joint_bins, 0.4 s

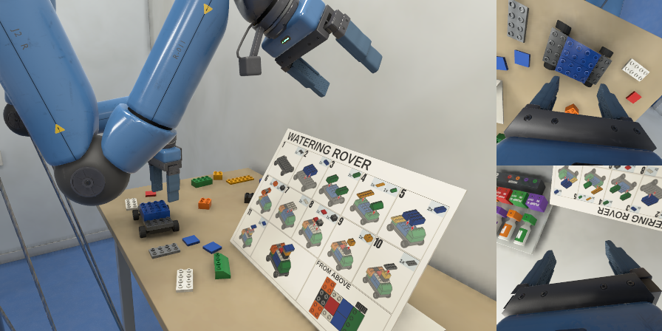R joints 4 12 140 0 -97 -32, 550 -249 411, 81 -6 -58, -25 86 -44, 94. L joints -16 -18 121 0 -103 40, 308 151 81, 0 0 -100, -41 91 0, 73. Torso joints 742. Base. Camera 247 -734 449, 29 90 -32, 95 -30 3

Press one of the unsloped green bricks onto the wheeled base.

128 128 128 128 128 128 255 196 153 109 130 123 161 197 128 128 128 128
